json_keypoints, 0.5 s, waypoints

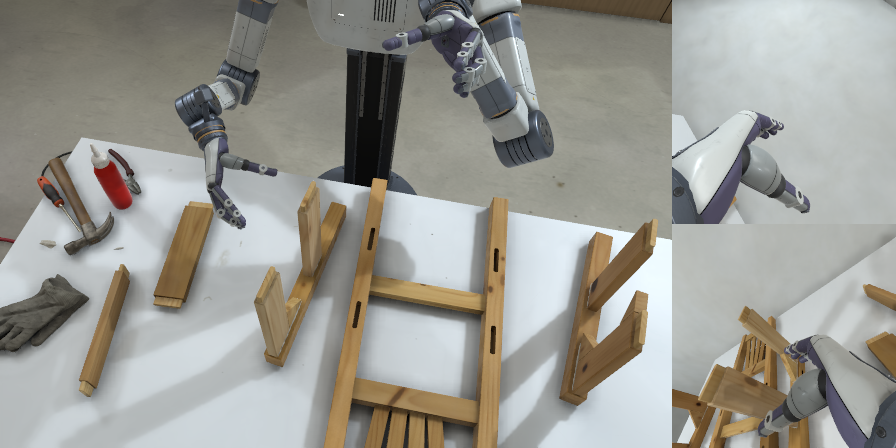R 557 -133 1046, 21 93 -31, 94 -27 -18, 96, tips 15 -12 123, 21 106 124, 4 106 125, -13 107 122, -28 104 102. L 527 140 1404, 84 -53 15, -50 -84 -21, 96, tips 15 12 123, 21 -106 124, 4 -106 125, -13 -107 122, -28 -104 102. Base. Camera 1133 150 1887, -54 -12 -83, -22 98 0
{"right": {"points": [531.8, -244.2, 1082.6, 502.1, -117.0, 1056.1, 611.7, -148.7, 1034.9], "thumb": [14.9, -12.0, 123.1], "index": [21.1, 105.7, 124.2], "middle": [4.0, 106.3, 125.3], "ring": [-12.5, 106.7, 121.6], "little": [-28.1, 104.4, 102.2]}, "left": {"points": [426.4, 203.7, 1386.7, 498.0, 91.4, 1392.2, 555.5, 189.2, 1416.5], "thumb": [15.0, 12.0, 123.1], "index": [21.1, -105.7, 124.2], "middle": [4.0, -106.2, 125.3], "ring": [-12.6, -106.9, 121.5], "little": [-28.2, -104.4, 102.2]}, "base": [0.0, 0.0, 0.000]}

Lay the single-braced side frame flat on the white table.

{"right": {"points": [548.4, -184.8, 942.8, 506.0, -63.0, 909.4, 621.0, -78.1, 909.5]}, "left": {"points": [426.2, 203.6, 1386.7, 497.7, 91.2, 1392.3, 555.3, 189.0, 1416.6]}, "base": [0.0, 0.1, 0.000]}
